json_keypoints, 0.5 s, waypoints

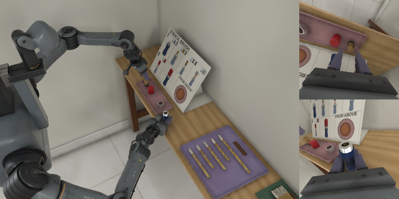R 643 99 37, 77 59 -26, 61 -79 0, 33. L 626 391 97, 30 7 -95, -24 97 0, 40. Base. Camera 299 -761 1160, 20 66 -73, 94 -34 -6
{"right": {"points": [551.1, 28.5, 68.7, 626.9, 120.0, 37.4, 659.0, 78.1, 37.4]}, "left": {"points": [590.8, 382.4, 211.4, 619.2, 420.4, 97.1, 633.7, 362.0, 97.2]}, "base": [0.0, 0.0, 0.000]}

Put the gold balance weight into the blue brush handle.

{"right": {"points": [551.1, 28.6, 68.1, 636.8, 107.1, 36.7, 649.0, 91.3, 36.7]}, "left": {"points": [589.9, 387.0, 200.4, 618.1, 425.3, 86.2, 633.0, 367.0, 86.2]}, "base": [0.0, -0.1, 0.000]}
